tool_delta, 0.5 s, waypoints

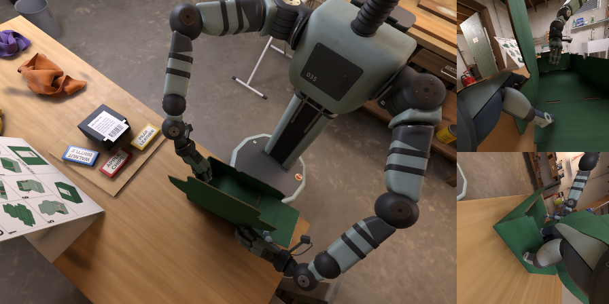R -16 764 282, -6 95 -31, 88 -10 -47, 19, tips 14 30 102, 18 62 105, 4 62 105, -10 66 102. L 165 778 109, -24 67 70, 94 35 -2, 75, tips 16 2 104, 17 -81 106, 3 -89 105, -11 -90 102. Base. Camera 805, 10 89 44, 99 -11 0

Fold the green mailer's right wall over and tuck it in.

R499500502500500500512t499487502i500499500m500499500r500495500 L499503505499500501499t489502498i501506501m500500500r500500500 B500500500
